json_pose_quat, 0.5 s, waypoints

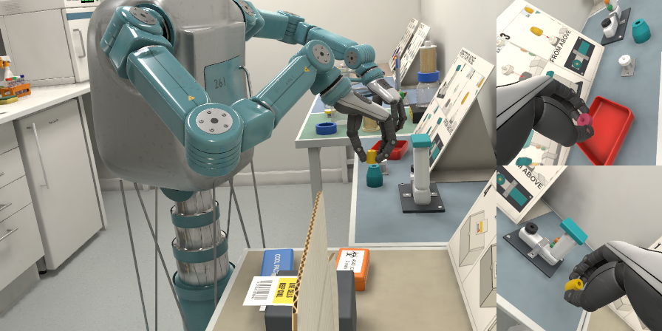R 476 -89 137, 0 0 -100, 98 21 0, 14, tips 17 31 124, 24 61 125, 6 60 125. L 440 370 78, 0 0 -100, -87 49 0, 18, tips 15 -30 124, 24 -63 126, 6 -63 125. Base. Camera 670 -1121 450, -39 87 -29, 92 38 -11
{"right": {"position": [0.476, -0.089, 0.137], "rotation": [0.000, -0.627, -0.779, -0.001], "gripper": 0.014, "thumb": [0.017, 0.031, 0.124], "index": [0.024, 0.061, 0.125], "middle": [0.006, 0.060, 0.125]}, "left": {"position": [0.440, 0.370, 0.078], "rotation": [0.000, 0.503, -0.864, 0.000], "gripper": 0.018, "thumb": [0.015, -0.030, 0.124], "index": [0.024, -0.063, 0.126], "middle": [0.006, -0.063, 0.125]}, "base": [0.000, 0.000, 0.000]}

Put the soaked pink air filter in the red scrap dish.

{"right": {"gripper": 0.000, "thumb": [0.016, 0.043, 0.121], "index": [0.023, 0.054, 0.123], "middle": [0.006, 0.054, 0.122]}, "left": {"position": [0.439, 0.370, 0.073], "rotation": [0.001, 0.503, -0.864, -0.002], "gripper": 0.003, "thumb": [0.016, -0.039, 0.122], "index": [0.023, -0.058, 0.124], "middle": [0.006, -0.059, 0.123]}}
